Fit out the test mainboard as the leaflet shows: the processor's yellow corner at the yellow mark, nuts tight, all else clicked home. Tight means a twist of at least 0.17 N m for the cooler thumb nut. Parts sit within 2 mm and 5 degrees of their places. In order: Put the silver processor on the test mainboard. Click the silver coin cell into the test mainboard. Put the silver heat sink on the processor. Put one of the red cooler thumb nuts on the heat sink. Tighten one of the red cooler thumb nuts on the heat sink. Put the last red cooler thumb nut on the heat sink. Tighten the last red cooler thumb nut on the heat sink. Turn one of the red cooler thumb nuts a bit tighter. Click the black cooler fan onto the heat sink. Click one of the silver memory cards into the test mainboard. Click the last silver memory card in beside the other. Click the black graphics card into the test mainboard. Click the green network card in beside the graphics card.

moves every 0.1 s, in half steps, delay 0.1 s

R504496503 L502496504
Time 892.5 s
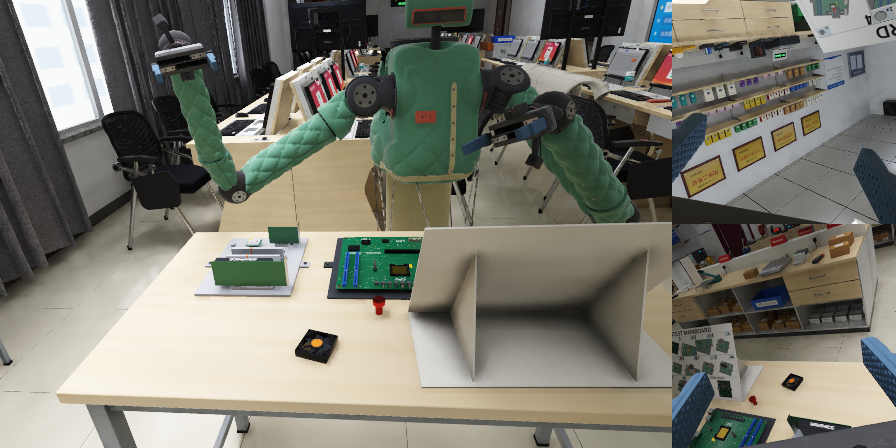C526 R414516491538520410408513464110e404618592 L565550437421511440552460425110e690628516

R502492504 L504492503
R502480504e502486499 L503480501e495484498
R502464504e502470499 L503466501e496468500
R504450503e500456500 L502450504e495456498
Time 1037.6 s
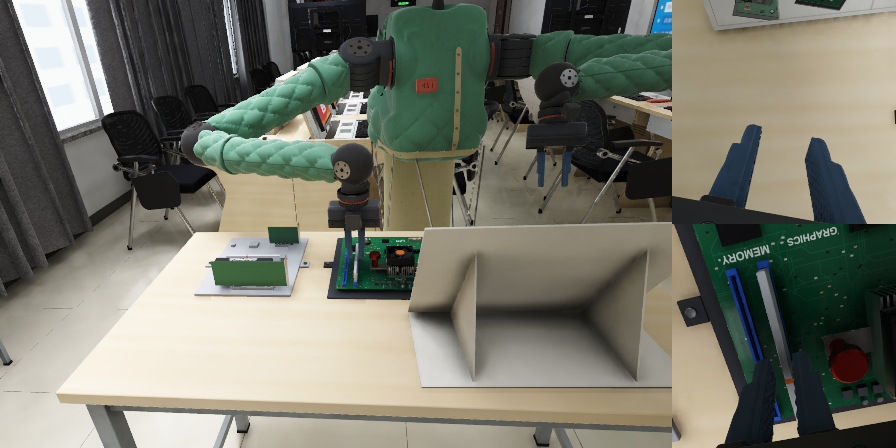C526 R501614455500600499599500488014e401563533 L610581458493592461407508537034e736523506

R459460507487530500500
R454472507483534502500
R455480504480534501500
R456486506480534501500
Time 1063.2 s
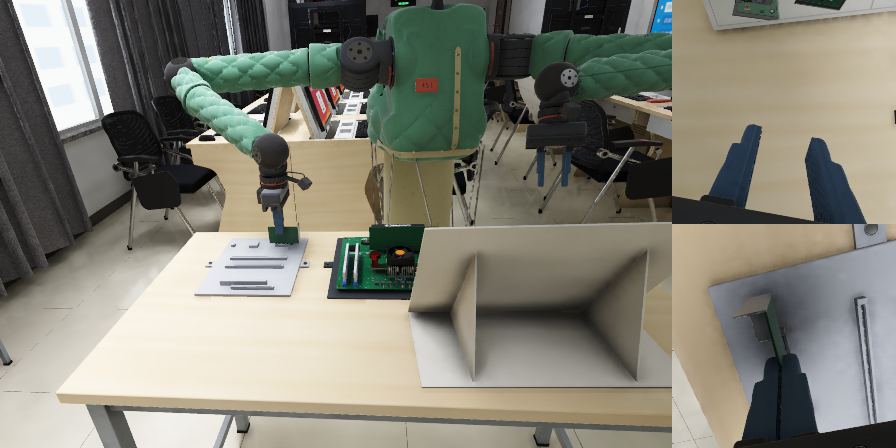C526 R454616492500600500490500400000e379525588 L609581458493592461407508537034e737523506

R535446498493500504500
R564446493486500507500
R587454491480500510500
R602464490483500506500
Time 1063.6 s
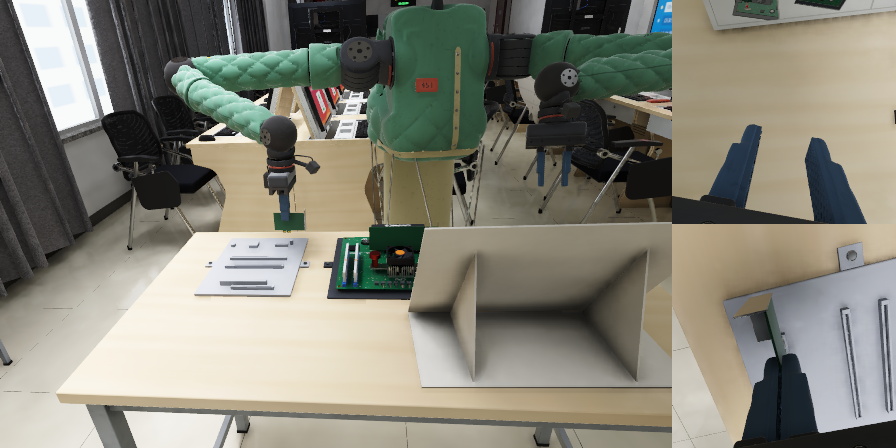C526 R463606491496600493490492401000e380529583 L610581459493592461407508537034e737523506

R609472491487500502500e518572409
R613480494496500497500e527582396
R615484494502500495500e536588387
R617492498506500495500
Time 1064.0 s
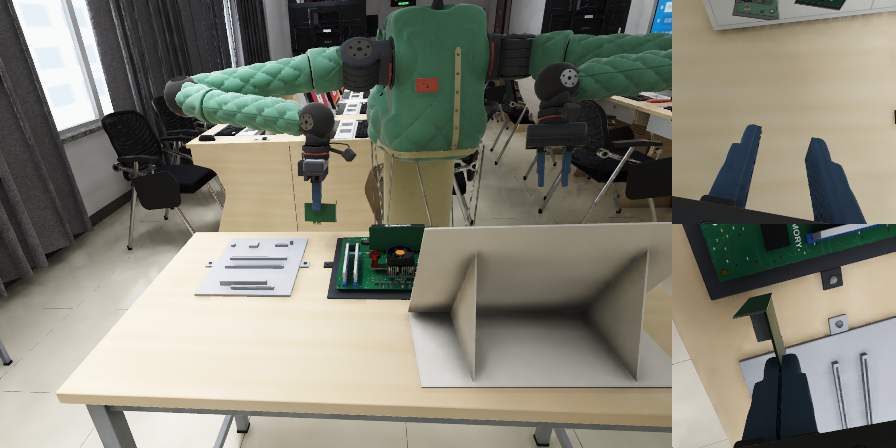C526 R486601489496599486490486401000e385545564 L609581458493592461407508537034e736523506

R615494497506500495500
R615498497504498496500
R616502496504498496500
R612508496505500497500
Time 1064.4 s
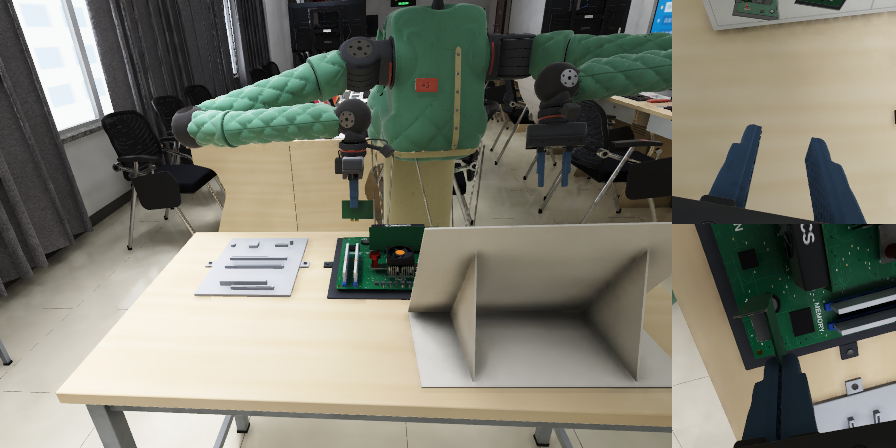C526 R509600488499599490490490401000e397562540 L610581458493592461407508537034e736523506

R612514496508500498500e590572389
R610522497509500500500e593560394
R602528499511500499500e586530402
R582538500509500500500e570522425
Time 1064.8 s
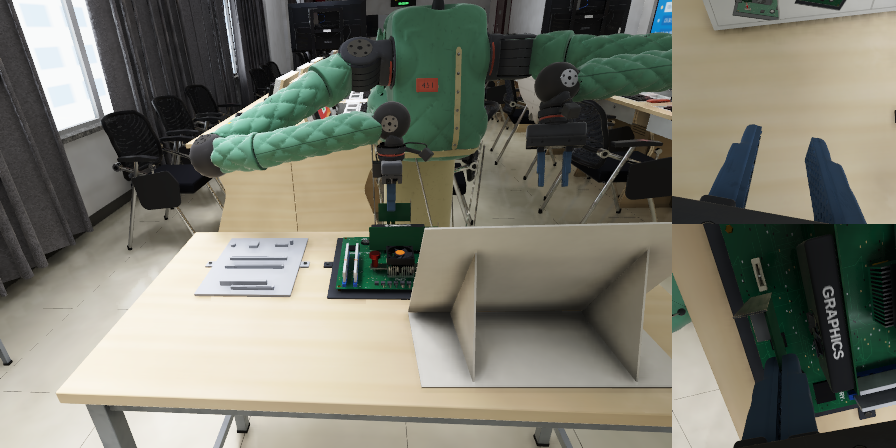C526 R532605487500600496490496401000e415574519 L610581458493592461407508537034e736523506

R554542500507500501500e548524456
R526536503
R509526505
R499512503
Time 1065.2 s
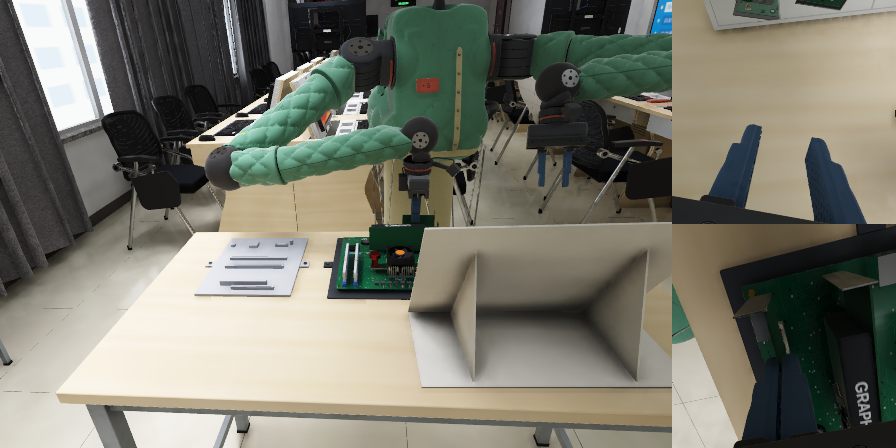C526 R542613487499600501490500400000e421578514 L610581458493592461407508537034e736523506

hold
hold
hold
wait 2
R497498504
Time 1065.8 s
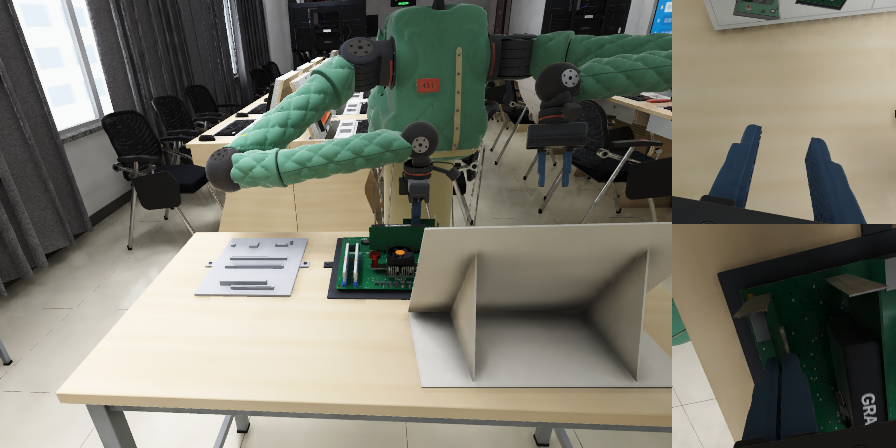C526 R542614487499600500490500400000e421578514 L610581458493592461407508537034e736523506

hold
hold
hold
R498498501498500487500
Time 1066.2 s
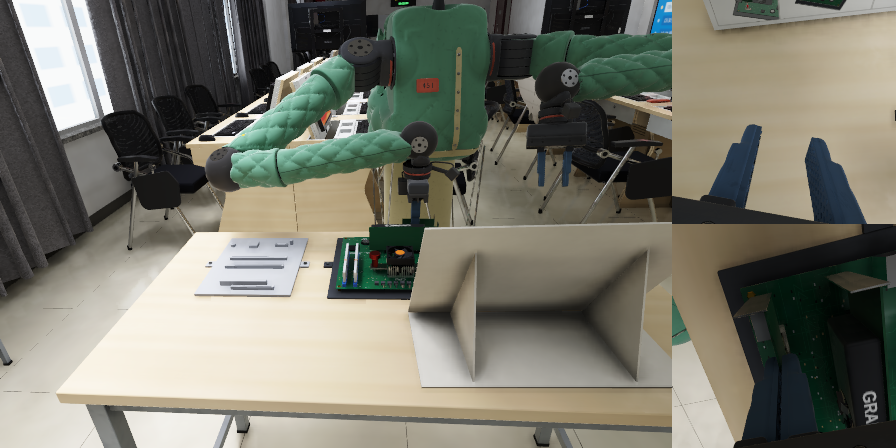C526 R541614487499600500490500400000e421578514 L610581458493592461407508537034e736523506

R496500502496500478500
R493500504497500481500
R495500503500500496500
R503502501501500511500
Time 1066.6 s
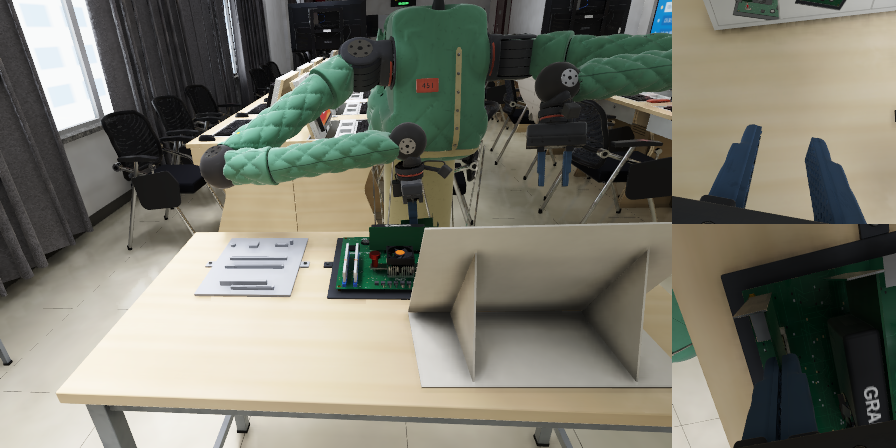C526 R541614487510599499490500400000e416578521 L610581459493592461407508537034e737523506

R506504499502500521500
R506504499502500517500
hold
hold
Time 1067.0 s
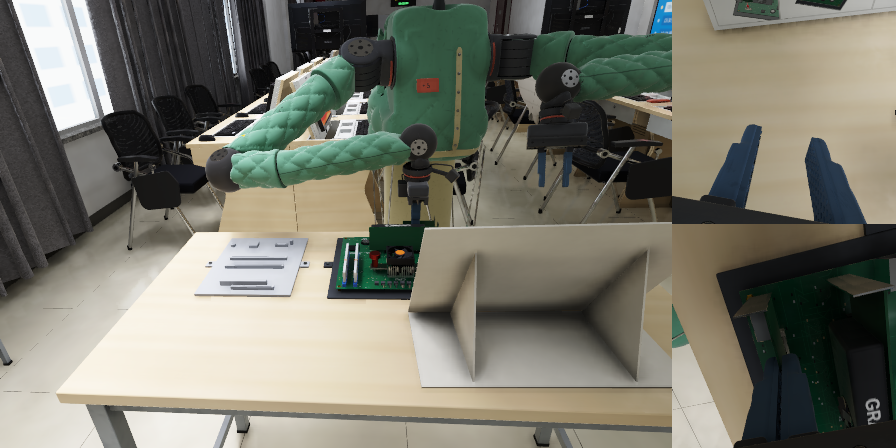C526 R542616487500600501490501400000e421579515 L610581458493592461407508537034e736523506

R497496504498500501500
hold
hold
R500504500
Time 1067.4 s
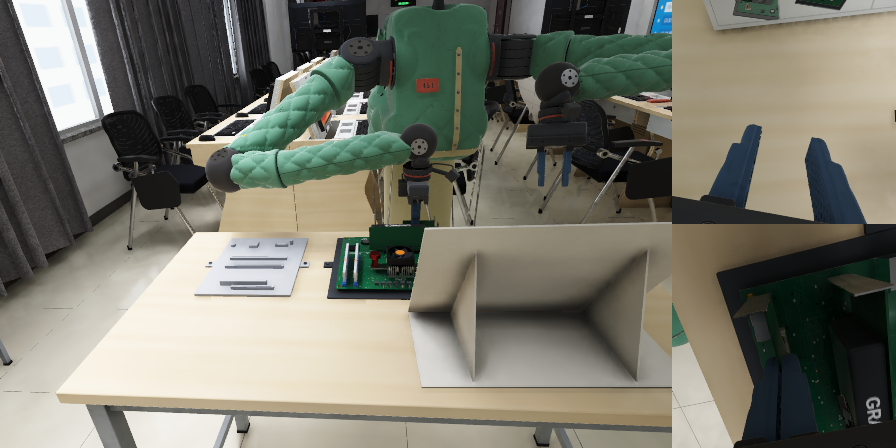C526 R542615487500600500490500400000e421579515 L610581458493592461407508537034e736523506

R501510502
R501514502
R499520503
hold
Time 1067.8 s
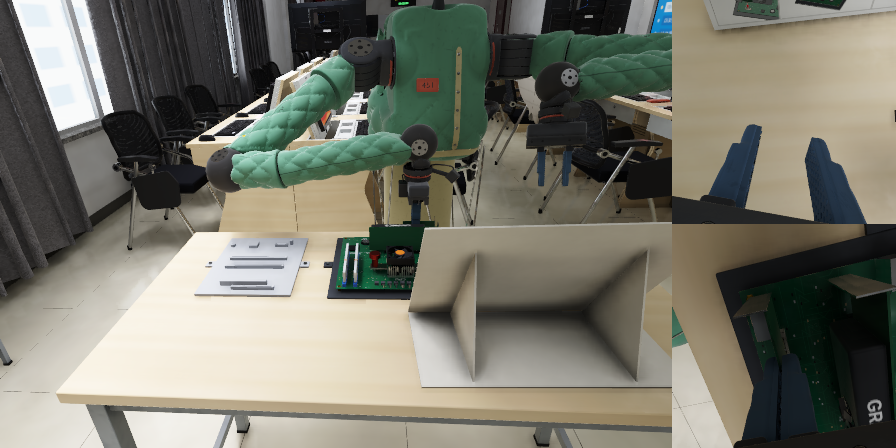C526 R542616487500600500490500400000e421579515 L610581459493592461407508537034e736523506

hold
R498510501
R498504501
R500498500
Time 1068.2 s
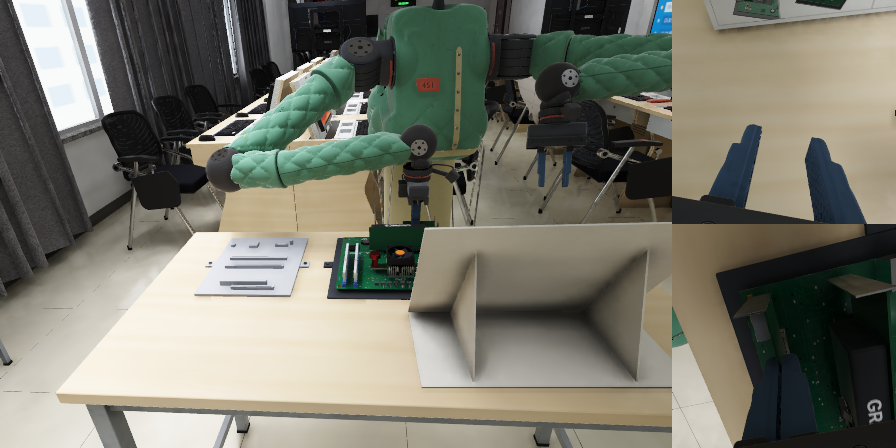C526 R542616487500600500490500400000e421579515 L610581458493592461407508537034e736523506

R500494500
hold
hold
hold
hold
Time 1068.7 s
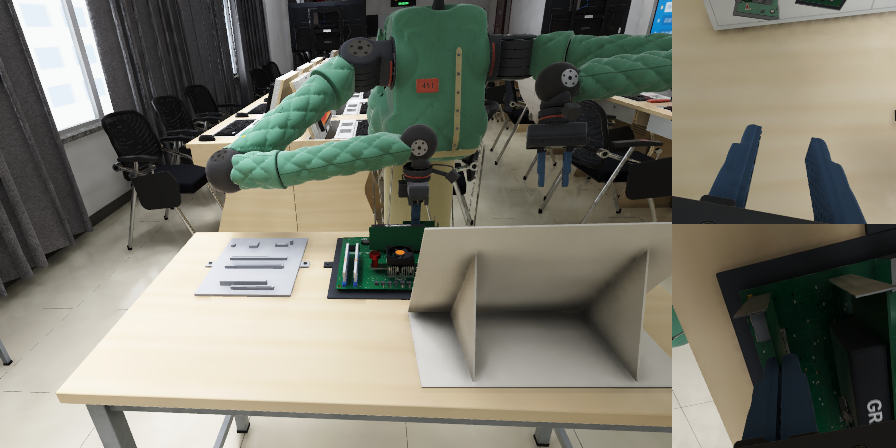C526 R542616487500600500490500400000e421579515 L610581458493592461407508537034e736523506

R500494500500500500516
hold
hold
R499496503
R499492503
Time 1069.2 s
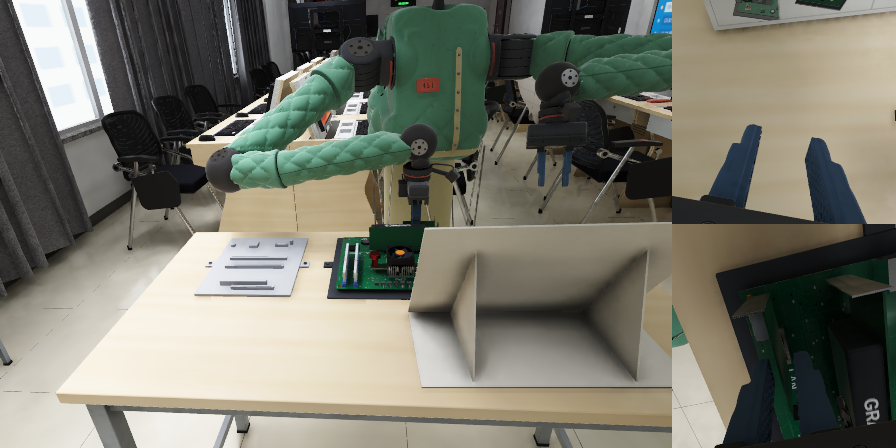C526 R542615487500600500490500400016e421579515 L610581458493592461407508537034e736523506

R499470503498500501500
R496442502498502501500
R479416499494510501500
R455410495487520502500e466446508
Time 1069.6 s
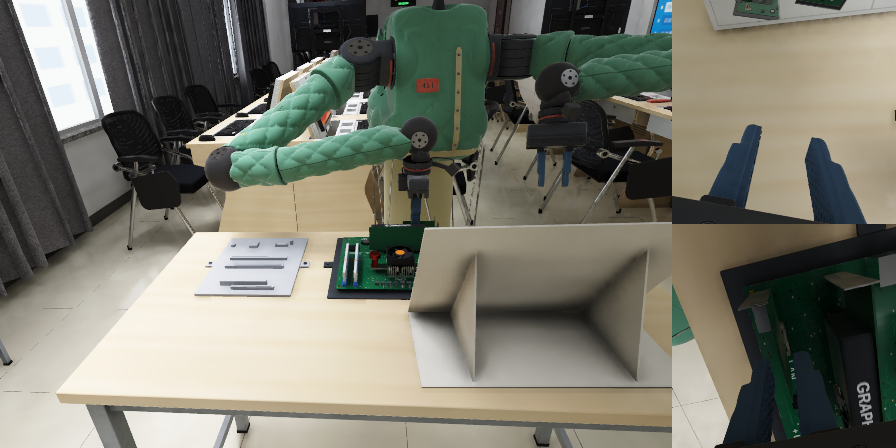C526 R541607487500600499489499401016e420574513 L610581458493592461407508537034e736523506

R429416492485530501500e435414530
R408428490486536498540e419406558
R397444490489536496540e416428584
R393456490491536495540e420444600
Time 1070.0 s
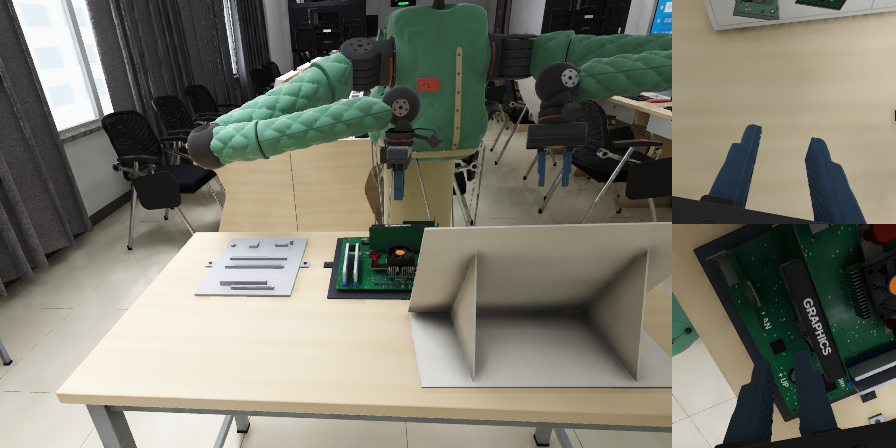C526 R525591485499599489468489406022e404557525 L610581459493592461407508537034e736523506

R390464490489538496537e425444606
R385468488487538497500
R387474489486536498500
R385476488485536501500
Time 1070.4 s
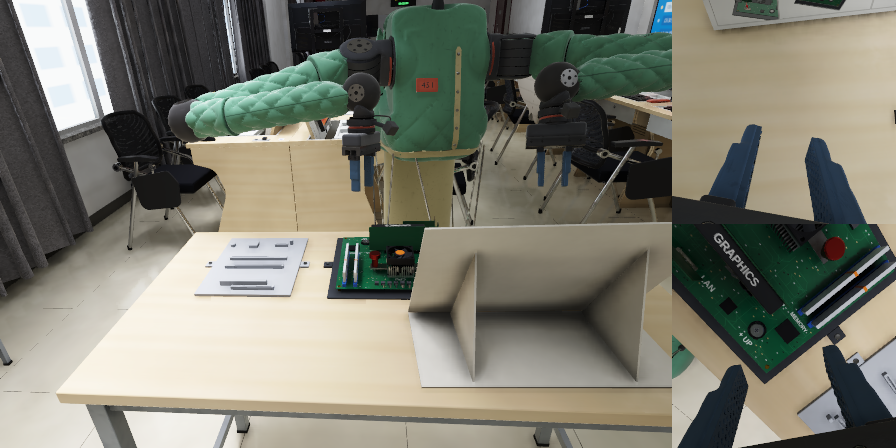C526 R502585482498598482444484419070e389545549 L610581458493592461407508537034e736523506

R392480489481536503500
R391482487479536503500
R392486489482534504500
R387488489485536505500
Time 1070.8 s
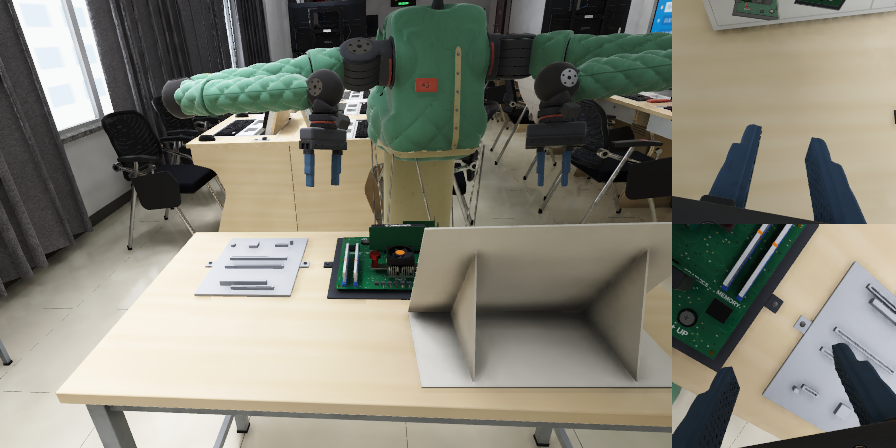C526 R479581479491595471426474438070e382533572 L609581459493592461407508537034e736523506

R386490489491536504500
R386492491494536501500
R386494491493534499500
R392496493488530499500
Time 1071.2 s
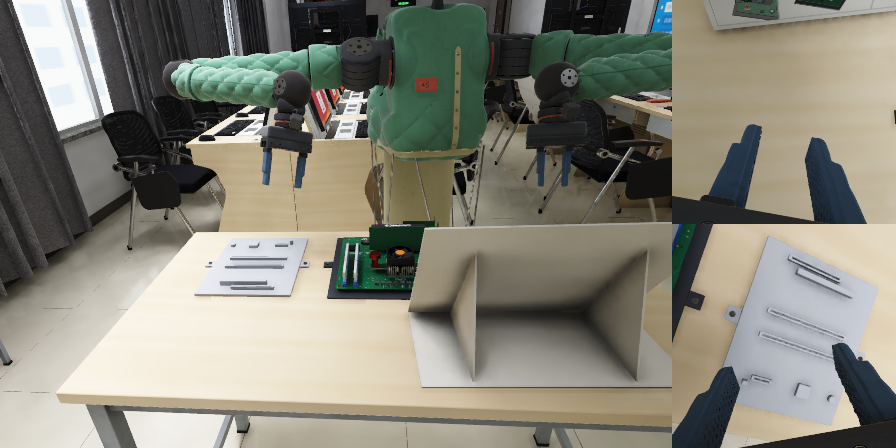C526 R455580477481593469413469462070e379522589 L609581458493592461407508537034e736523506

R412498494491518500500
R431500496496510500500
R466500499
R489498501
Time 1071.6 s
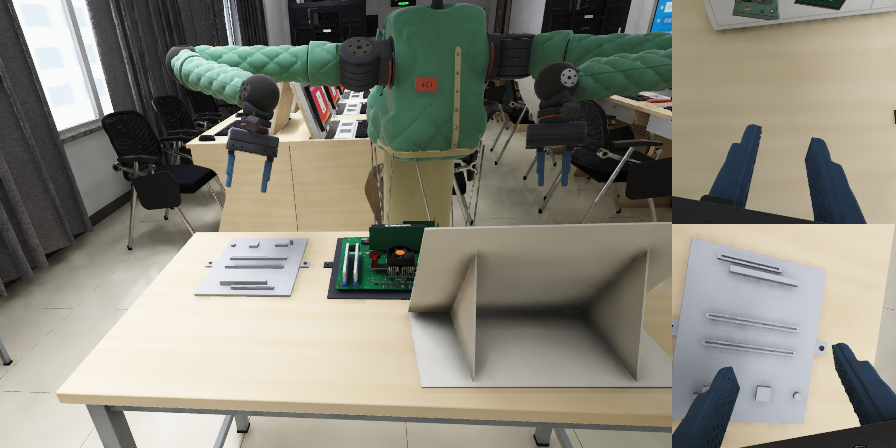C526 R437580475478592467409469474070e379516598 L610581459493592461407508537034e737523506

R501496502498500501500
hold
hold
hold
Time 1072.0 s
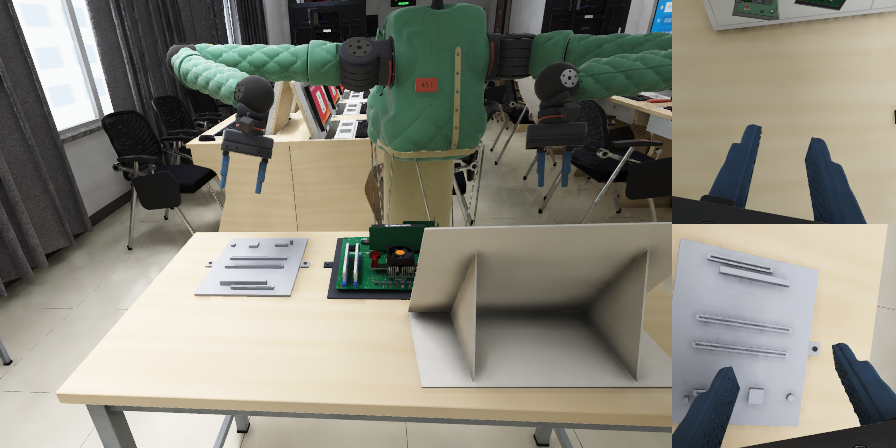C526 R437581475478591466409468474070e379515599 L609581458493592461407508537034e737523506

hold
R505496502
hold
hold
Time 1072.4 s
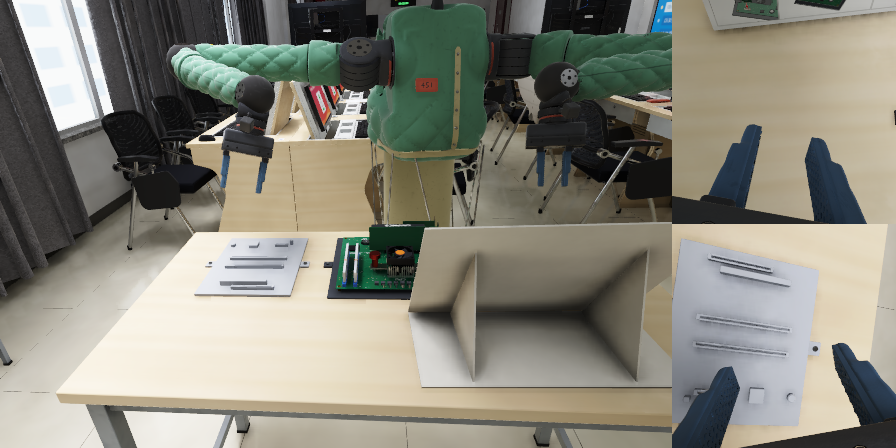C526 R437580475478591466409468474070e379516598 L609581458493592461407508537034e737523506

hold
hold
hold
hold
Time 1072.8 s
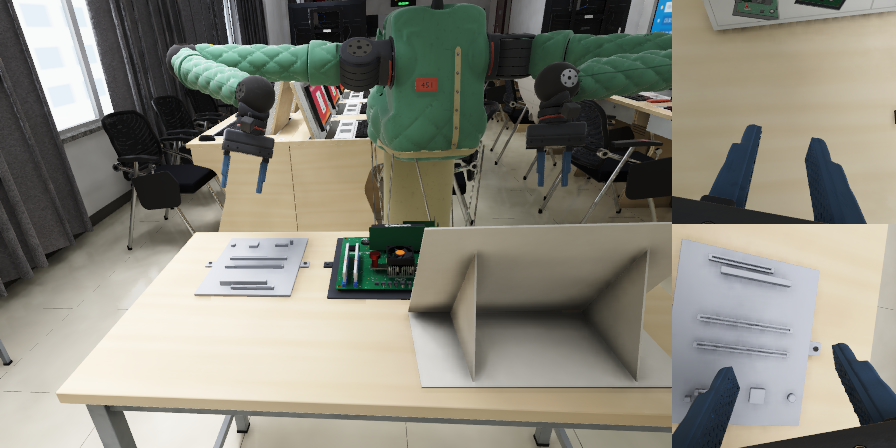C526 R437580475478591466409468474070e379516598 L609581458493592461407508537034e737523506

hold
hold
hold
hold
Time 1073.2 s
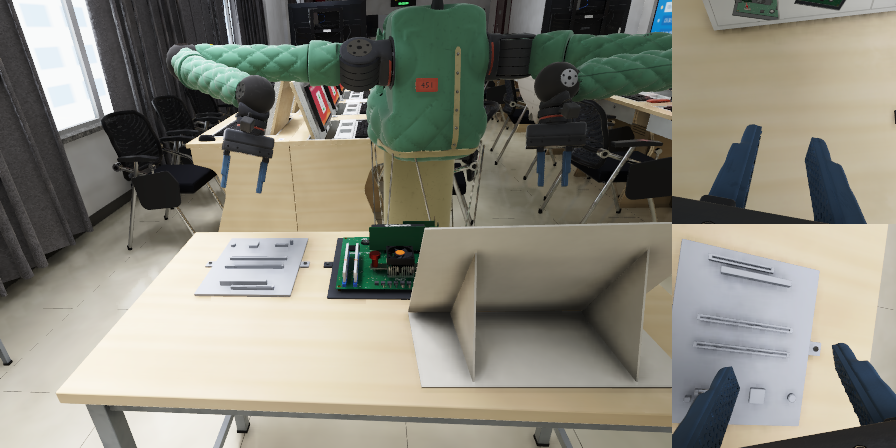C526 R437580475478591466409468474070e379516598 L609581458493592461407508537034e737523506

done
